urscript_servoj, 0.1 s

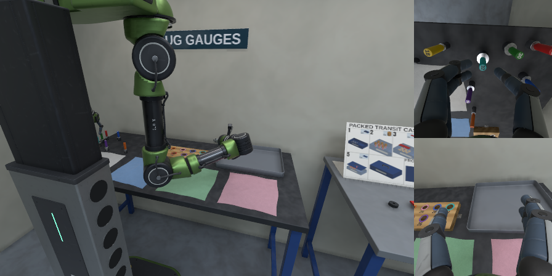R joints 57 -9 116 78 -107 27, 457 -398 180, 93 7 -37, 8 -100 0, 126, tips 0 -75 146, 12 74 147, -12 74 147. L joints 42 21 88 28 -79 137, 527 555 86, 0 0 -100, 100 -6 0, 39, tips 0 29 146, 12 -27 146, -12 -27 146. Torso joints 696. Base. Camera -465 -545 577, 89 26 -38, 28 -96 1
servoj([0.9919, -0.1595, 2.0190, 1.3540, -1.8677, 0.4684]) # right
rq_move(0) # right
set_thumb([0.000, -0.075, 0.146]) # right
set_index([0.012, 0.074, 0.147]) # right
set_middle([-0.012, 0.074, 0.147]) # right
servoj([0.7328, 0.3597, 1.5272, 0.4833, -1.3762, 2.3828]) # left
rq_move(176) # left
set_thumb([0.000, 0.029, 0.146]) # left
set_index([0.012, -0.027, 0.146]) # left
set_middle([-0.012, -0.027, 0.146]) # left
set_torso([0.696])
set_base([0.000, 0.000, 0.0000])

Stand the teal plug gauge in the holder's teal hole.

servoj([0.7318, 0.3517, 1.4859, 0.4860, -1.3309, 2.3593]) # left
rq_move(175) # left
set_index([0.012, -0.028, 0.147]) # left
set_middle([-0.012, -0.028, 0.147]) # left
set_base([0.000, 0.000, -0.0001])
